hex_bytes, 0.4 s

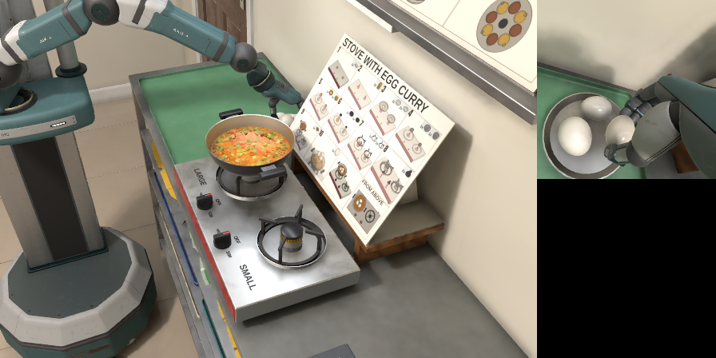R 56 829 1285, 2 99 12, 99 -1 -14, 43, tips 15 17 124, 21 75 125, 4 75 125. Base. Camera 887, 0 63 77, 100 0 0

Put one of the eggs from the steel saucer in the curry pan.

7DC62853E800800800B34800800800800800800800800800800800800
